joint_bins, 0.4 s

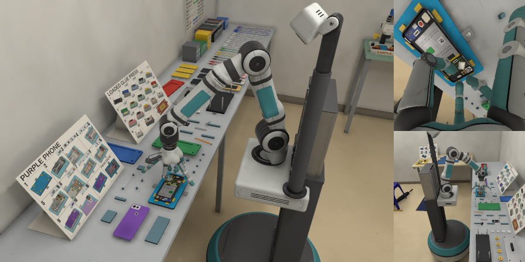R joints -23 12 124 0 44 116, 446 164 50, 0 0 -100, -6 -100 0, 28, tips 0 -22 132, 112 -36 130, 13 18 133, -13 18 133, -110 -36 132. Torso joints 521. Base. Camera 33 1184 1033, 23 -79 -57, -96 -29 1

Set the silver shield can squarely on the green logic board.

131 155 85 126 141 48 45 128 128 128 128 128 128 128 128 128 128 128 128 128 128 128 128 128 128 128
